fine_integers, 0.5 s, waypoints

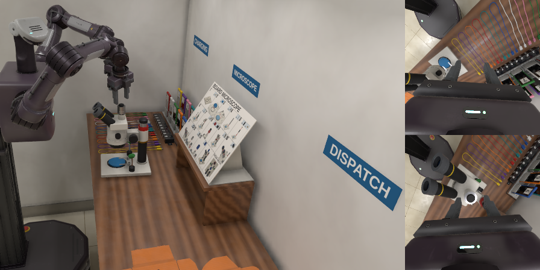R 422 -40 356, 6 22 -97, 78 60 18, 53. L 418 201 326, -1 0 -100, 67 74 0, 54. Base. Camera 256 -1502 942, 33 83 -45, 94 -31 11
42244,-4012,35616,-13472,-27619,-3511,5282,41759,20105,32602,-11317,-29210,1,5395,0,0,0

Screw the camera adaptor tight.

42237,-3881,34998,-8419,-30558,-39,5282,41736,20230,32587,-11321,-29215,6,5395,-3,0,0
